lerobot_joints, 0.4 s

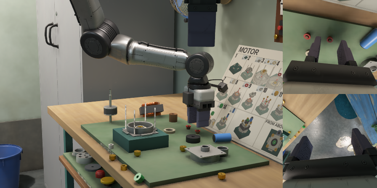R joints 52 61 -60 122 73 -95 55, 419 -300 361, 0 0 -100, 0 -100 0, 94. L joints 9 25 -21 82 27 -83 46, 436 311 53, 0 -1 -100, 51 -86 0, 41. Torso joints 590. Base. Camera 400 -1014 418, -10 97 -21, 99 10 0
{"right_j1.pos": 51.7, "right_j2.pos": 61.3, "right_j3.pos": -60.2, "right_j4.pos": 122.0, "right_j5.pos": 72.7, "right_j6.pos": -95.0, "right_j7.pos": 55.3, "right_grip.pos": 100, "left_j1.pos": 9.3, "left_j2.pos": 25.0, "left_j3.pos": -21.0, "left_j4.pos": 82.0, "left_j5.pos": 27.2, "left_j6.pos": -83.0, "left_j7.pos": 45.9, "left_grip.pos": 44, "t1.pos": 590.2, "forward.pos": 0.0, "left.pos": 0.0, "turn_left.pos": 0.0}

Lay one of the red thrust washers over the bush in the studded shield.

{"right_j1.pos": 51.7, "right_j2.pos": 61.3, "right_j3.pos": -60.2, "right_j4.pos": 122.0, "right_j5.pos": 72.7, "right_j6.pos": -95.0, "right_j7.pos": 55.2, "right_grip.pos": 100, "left_j1.pos": 9.4, "left_j2.pos": 24.7, "left_j3.pos": -21.2, "left_j4.pos": 80.8, "left_j5.pos": 26.9, "left_j6.pos": -81.9, "left_j7.pos": 45.6, "left_grip.pos": 44, "t1.pos": 590.2, "forward.pos": 0.0, "left.pos": 0.0, "turn_left.pos": 0.0}
